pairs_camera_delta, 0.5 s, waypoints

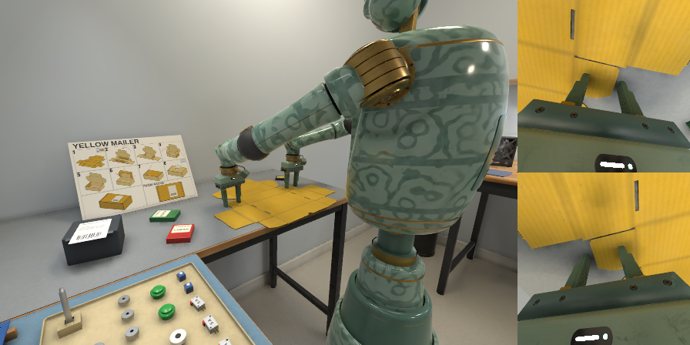R 160 62 1183, -3 97 22, -77 12 -62, 51. L -107 120 972, 6 96 29, -78 23 -58, 50. Base. Camera 374, -1 -97 -25

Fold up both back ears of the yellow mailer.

R: position x=-11 y=-11 z=-16 rotation rx=-1.3 ry=-0.7 rz=+1.2 grip=-1 | L: position x=+13 y=-16 z=+2 rotation rx=+1.2 ry=-0.2 rz=-1.4 grip=-1
